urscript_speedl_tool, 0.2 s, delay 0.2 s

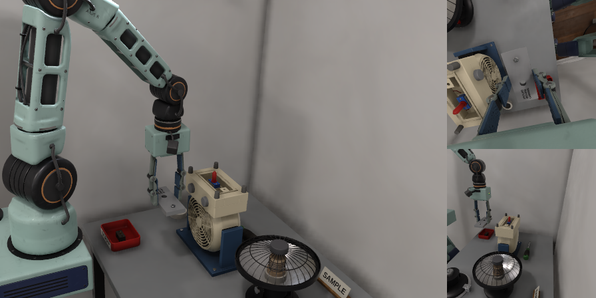R -103 625 1123, 0 100 1, -87 1 -49, 51. Base. Camera 841, 3 40 92, 100 -7 0

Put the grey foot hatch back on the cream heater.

speedl(in_tool([-0.018, -0.220, -0.108, 0.00, 0.00, 0.00]), a=5)
rq_move(178)
set_base([0.000, 0.000, 0.00])
